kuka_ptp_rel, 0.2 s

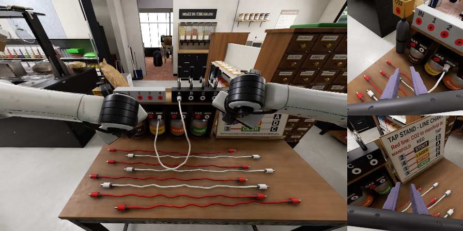R joints 98 42 -86 119 -125 104 -65, 536 -229 251, 62 -33 -71, -64 -74 -22, 30. L joints 111 33 -104 123 -117 98 -45, 503 189 223, 61 33 -72, 66 -71 23, 30. Torso joints 346. Base. Head 0 35. Camera 158 0 533, 82 0 -57, 0 -100 0

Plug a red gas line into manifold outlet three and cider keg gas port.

R: PTP_REL {A1 2.16, A2 -0.92, A3 -7.74, A4 -3.34, A5 1.20, A6 -0.06, A7 5.78}
L: PTP_REL {A1 -1.67, A2 -0.72, A3 -1.68, A4 -5.76, A5 1.44, A6 2.03, A7 1.33}
